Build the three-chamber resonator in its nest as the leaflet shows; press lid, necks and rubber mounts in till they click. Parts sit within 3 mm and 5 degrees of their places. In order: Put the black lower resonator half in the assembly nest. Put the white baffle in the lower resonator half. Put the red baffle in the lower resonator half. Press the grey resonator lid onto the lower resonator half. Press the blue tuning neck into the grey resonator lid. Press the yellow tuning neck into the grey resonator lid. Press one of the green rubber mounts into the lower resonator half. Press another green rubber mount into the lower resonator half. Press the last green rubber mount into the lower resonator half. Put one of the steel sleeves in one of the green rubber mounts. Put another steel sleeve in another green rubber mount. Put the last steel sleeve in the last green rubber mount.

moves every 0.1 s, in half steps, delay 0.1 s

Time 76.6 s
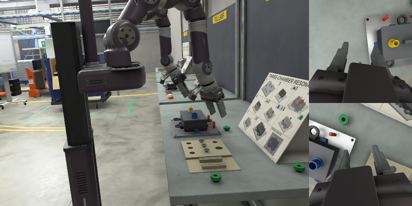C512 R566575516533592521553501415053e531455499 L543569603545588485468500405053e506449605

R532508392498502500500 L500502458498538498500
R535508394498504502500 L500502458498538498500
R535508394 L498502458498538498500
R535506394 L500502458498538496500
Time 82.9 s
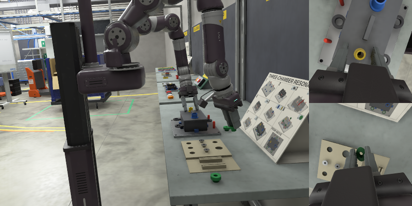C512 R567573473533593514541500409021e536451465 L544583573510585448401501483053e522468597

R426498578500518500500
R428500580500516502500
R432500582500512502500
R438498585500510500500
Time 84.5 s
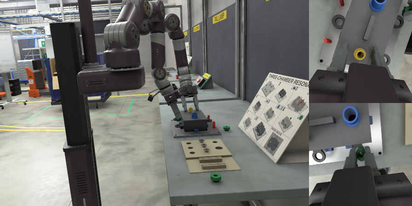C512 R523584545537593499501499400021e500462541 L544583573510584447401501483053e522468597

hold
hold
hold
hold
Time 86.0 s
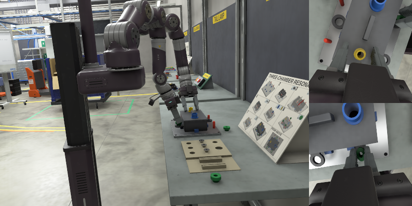C512 R524589547536593500500500400019e501467542 L544583573510584447401501483053e522468597

hold
R500498500500500500490
R500498500500500500490
R500500500500500500490
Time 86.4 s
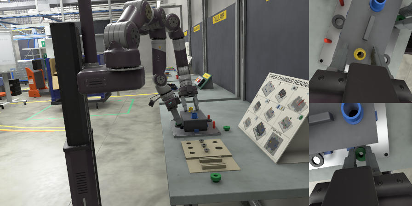C512 R524590547536593500500500400025e501467542 L544583573510584447401501483053e522468597

R500506500500500500490
R500512500500500500490
R502514500500500500490
R502514500500500500490
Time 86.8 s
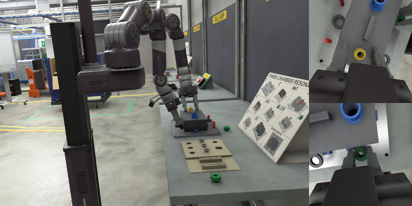C512 R524591547536593500500500400029e501468543 L544583573510584447401501483053e522468597

R504516500
hold
R504516500
hold
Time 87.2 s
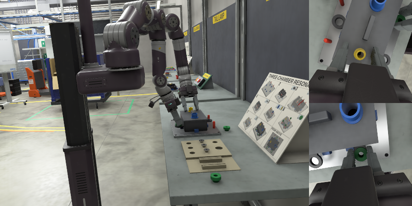C512 R524591547536593500499500400030e502469543 L544583573510585448401501483053e522468597

hold
R502506500
R500496500
hold
R500496500
hold
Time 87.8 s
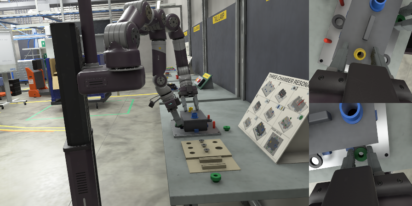C512 R524591547536593500500500400030e501468543 L544583573510584447401501483053e522468597

hold
R500498500
R500500502500500500516
hold
R498502498
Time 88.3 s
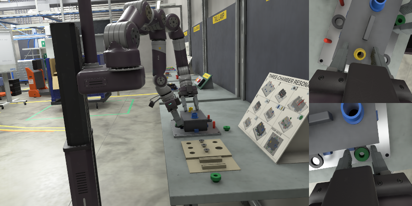C512 R524591547536593500499500400046e501468543 L544583573510584447401501483053e522468597

hold
hold
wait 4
R498500498
hold
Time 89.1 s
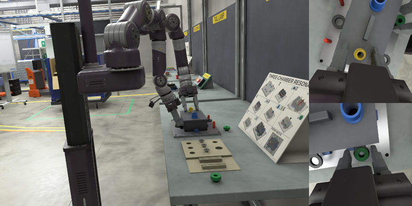C512 R523591547536593499500500400046e501469543 L544583573510584447401501483053e522468597

R500498498
hold
R500496498
R500480500
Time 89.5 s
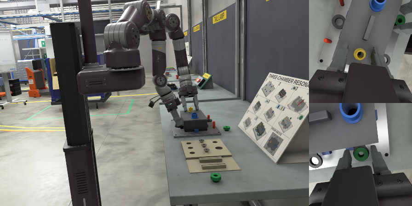C512 R523591547536593499500500400046e501468543 L544583573510584447401501483053e522468597

R500460494
R504452468
R507456436500500502500
R509468409500502504500
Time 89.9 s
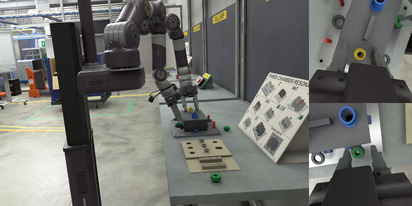C512 R524583542536593500500500400046e502461540 L544583573510584447401501483053e522468597

R511482395500506504506
R510494391500510502500
R510498391500514502500
R510500393498518502500
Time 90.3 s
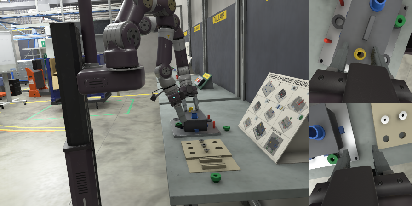C512 R527580520533594499495501400052e511456527 L544583573510584447401501483053e522468597

R510504393498520502500
R510506391498524502500e566514416
R510506391500526502500e563516403
R508508393500528502500e554516391
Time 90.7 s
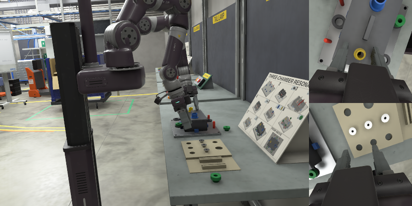C512 R530580497531595494480500402052e524458510 L544583573510584447401501483053e522468597

R508510393498528502500e544514382
R510510393498528502500e534512376
R510512393500528502500
R511514395500526502500
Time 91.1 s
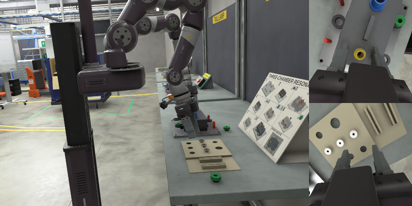C512 R533583474527596489461501408052e534461484 L544583573510585447401501483053e522468597

R511514395498522502500
R511514395498520502500
R513516395500518502500
R511518395500514502500
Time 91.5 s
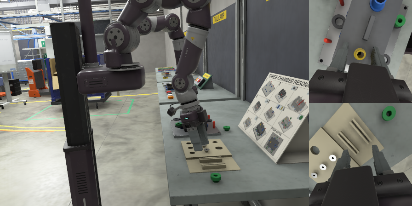C512 R536586451523596486447501415052e533462458 L544583573510585448401501483053e522468597

R511520397500510502500
R510522413
R507522434498504502500
R504514462
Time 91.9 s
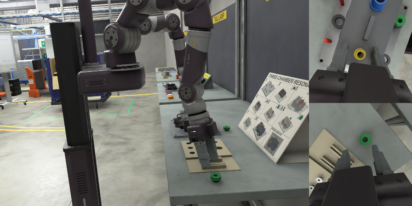C512 R538590430521597486442501418052e527465439 L544583573510585448401501483053e522468598

hold
hold
hold
hold
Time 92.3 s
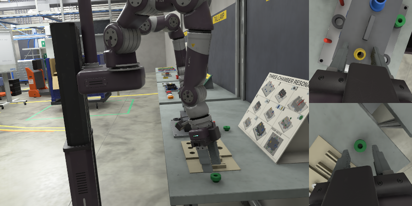C512 R539592427521597485441500419052e526467435 L544583573510585448401501483053e522468597

hold
R500498504
hold
hold
hold
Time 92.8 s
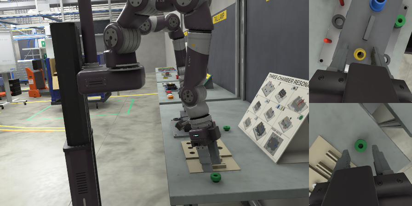C512 R539592427521597484441500419052e527467436 L544583573510585448401501483053e522468597

R508504494
R515512487
R511518489
R506524496
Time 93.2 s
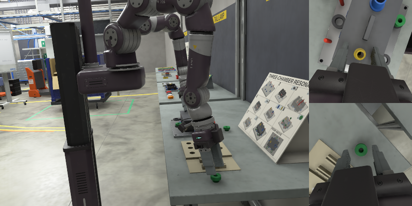C512 R541594426521597485441500419052e527468435 L544583573510585448401501483053e522468597

R504522498
R502516500
R498508500
hold
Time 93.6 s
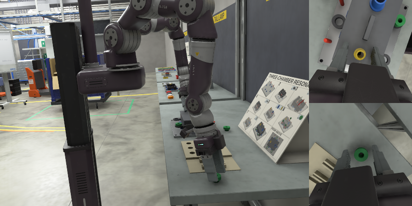C512 R542598425521597485441500419052e528473434 L544583573510585448401501483053e522468597

R500498502
R500498502500500498469
hold
hold
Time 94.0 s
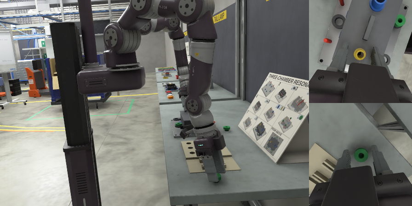C512 R542598425521596485441500419034e528474434 L544583573510585448401501483053e522468597

hold
hold
hold
R501480524502494504500
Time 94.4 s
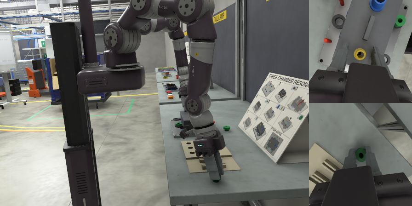C512 R542598425521596485441500419024e528474434 L544583573510585448401501483053e522468597

R507462552506486508496
R510456578507476512500
R513460597509468516500
R513464605509464516500
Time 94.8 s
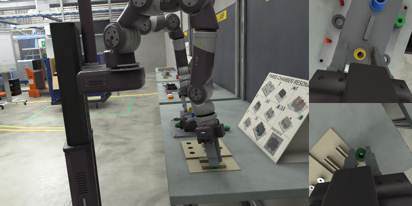C512 R543591437516598490452499412024e531467441 L544583573510585448401501483053e522468597

R513468603507464514500
R513470601507462512500
R515472599505462512500
R515474599505462512500
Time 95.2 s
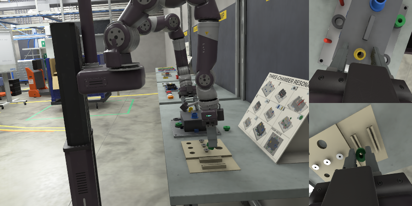C512 R547584462507600498481499402023e536457464 L544583573510585448401501483053e522468597

R515474603505462510500
R515474603502460508500
R517476605500460506500
R520478609500462504500
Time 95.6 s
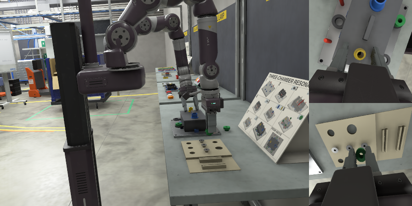C512 R550578484501600500510500400023e536453483 L544583573510585448401501483053e522468597

R520480611500464502500
R520482611502466500500
R520484611502472498500
R522486611504488494500
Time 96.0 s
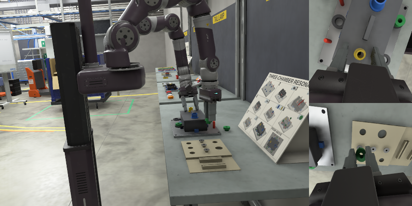C512 R553575505501600499531499405023e533452496 L544583573510585447401501483053e522468597

R522488613504504492500
R522492613505514490500
R524496613505516488500
R524502613505518486500
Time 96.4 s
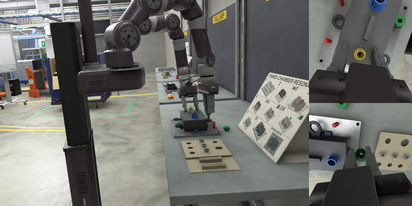C512 R558573529507600501528499404023e529453510 L544583573510584447401501483053e522468597

R524510611505520486500
R524524609505522484500
R521538599503524482500
R516552573503524482500
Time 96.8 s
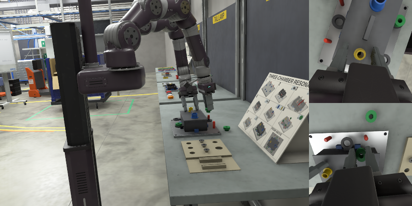C512 R562577553518598501512499401023e525461523 L544583573510584447401501483053e522468597

R510556544503522484500
R505538520501514490500
hold
hold
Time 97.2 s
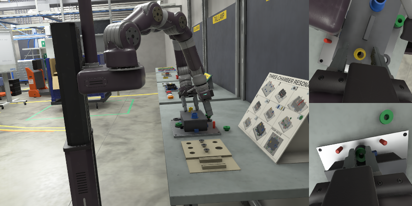C512 R564586562526597499499499400024e522475531 L544583573510584447401501483053e522468597

R500500498
R500500498502500500490
R498504500500500500490
R496508498498500500490
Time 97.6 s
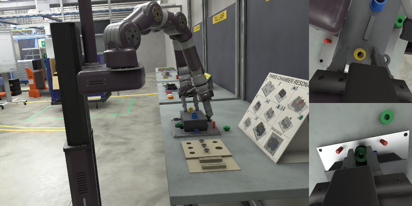C512 R564586561526596500499500400028e522475531 L544583573510584447401501483053e522468597

R496514498500500500490
R498518500
R500512500
hold
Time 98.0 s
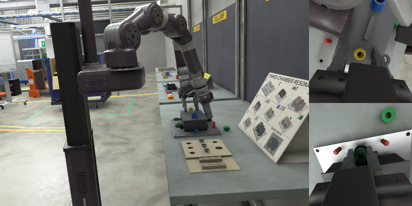C512 R564589561526597499499500400029e522477531 L544583573510584447401501483053e522468597

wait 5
R498500498
hold
hold
hold
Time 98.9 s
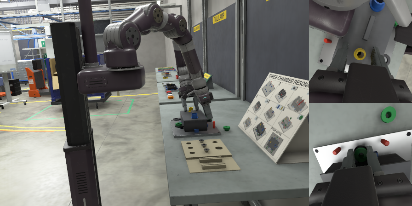C512 R564589561526597500499500400030e522478531 L544583573510584447401501483053e522468597

R500506498
R500512498
R502514500
R502516498
R502518498
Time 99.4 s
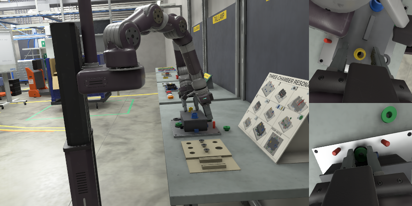C512 R564590561526596500499500400030e522479531 L544583573510584447401501483053e522468597

R502518498
hold
hold
R500506498
R500496498
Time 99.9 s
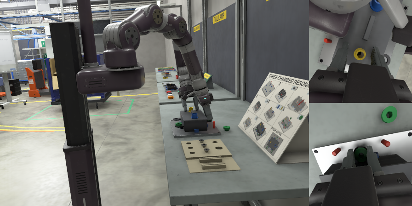C512 R564591561526596500499500400030e522479531 L544583573510584447401501483053e522468597

R498494498
hold
hold
R500496498
R500500498498500500516
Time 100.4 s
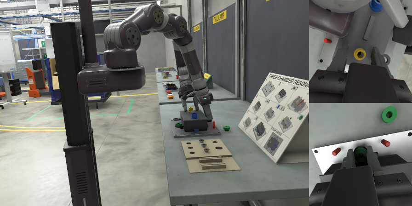C512 R564591561526596500499500400030e522479531 L544583573510584447401501483053e522468597

hold
hold
hold
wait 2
R498480500 L498478498
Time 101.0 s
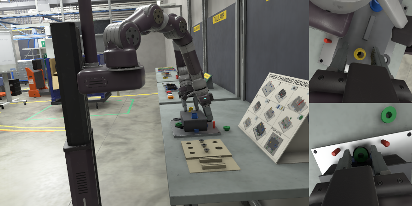C512 R564591561526596499499499400046e522479531 L544583573510584447401501483053e522468597

R498462496502500500500 L500450498502496502500
R492452470506492504500 L509448487502484502500
R487452439509482510500 L519466477504470502500
R488458419511480509500 L528484468504462502500
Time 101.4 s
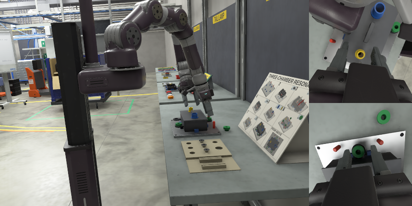C512 R563582556523597504506503400046e523467526 L547575572515585450404500471053e520458594

R489468408510482505504 L532496466504462502500
R489474406510486501500 L535502470504462502500
R489476406510488497500 L533504472504460502500
R489480404508490494500 L533504472504460500500
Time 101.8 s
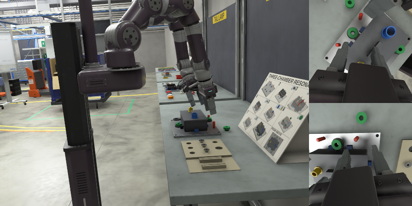C512 R562575536521597515517511402050e528455513 L554575565527587459417499444053e521457585

R489482404506494492500e506476432 L531506470504462500500
R491482402501496488500e499480434 L529508470504462502500e512508453
R493484400497498484500e493484436 L531508472504462504500e514506453
R493488400493502482500 L531508474504462504500
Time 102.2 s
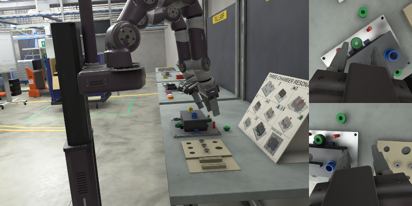C512 R560572517528594518522512403050e528451501 L560577560535588469434500425053e522458577

R495492402489504483500 L529510474504460502500
R496498416487504485500 L527510477502460502500
R495504434487504487500 L527510477502462502500
R496506464 L529512478502462502500
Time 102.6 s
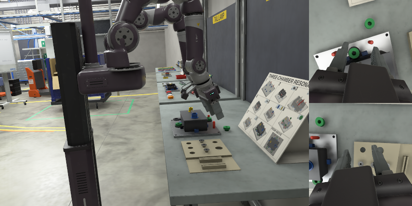C512 R560571498539591512521503402050e527450489 L567579554540590481458500409053e524460567

R497502488 L529516474502464504500
L538526462502476506500
R498498502498500500500 L548536451502488508500
L542546454502498508500
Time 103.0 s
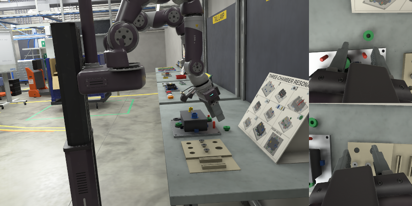C512 R560572495541591509520501402050e527451487 L575584547539592491479500402053e524466557

L530550464502504506500
R498500500 L515532481
hold
hold
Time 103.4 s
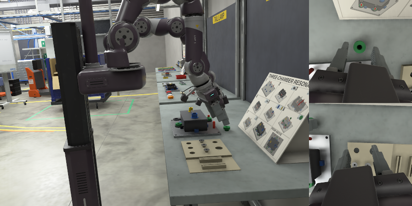C512 R560572495541591509520500402050e527451488 L581593540535594492478500402053e527478552

hold
hold
hold
R498498502
hold
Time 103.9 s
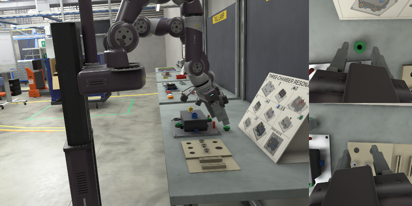C512 R560572495541591509520500402050e527451488 L581592540535593492478500402053e527477552

hold
R498498502
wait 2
L500512500
L504524500
